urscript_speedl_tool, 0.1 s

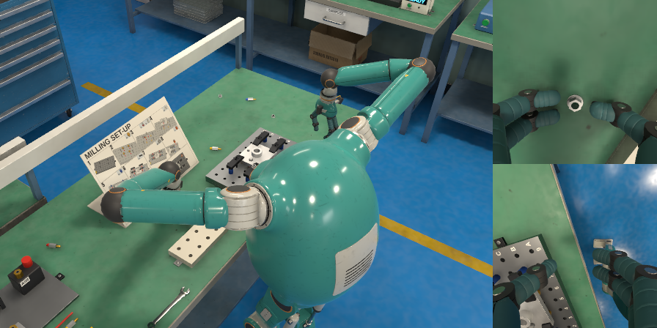R 304 1153 1503, -2 100 0, 65 1 -76, 42, tips 0 -30 146, 12 28 146, -12 29 147. L -238 1308 1176, 0 100 0, 96 0 -29, 30, tips 0 24 130, 12 -23 130, -12 -23 130. Base. Camera 1311, 1 66 75, 100 -1 0

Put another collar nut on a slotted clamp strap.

speedl(in_tool([0.000, 0.000, 0.000, 0.00, 0.00, 0.00]), a=5) # right
rq_move(171) # right
set_thumb([0.000, 0.000, 0.000]) # right
set_index([0.000, 0.000, 0.000]) # right
set_middle([0.000, 0.000, 0.000]) # right
speedl(in_tool([0.002, -0.004, 0.018, 0.00, 0.00, 0.00]), a=5) # left
rq_move(194) # left
set_thumb([0.000, 0.000, 0.000]) # left
set_index([0.000, 0.000, 0.000]) # left
set_middle([0.000, 0.000, 0.000]) # left
set_base([0.000, 0.000, 0.00])
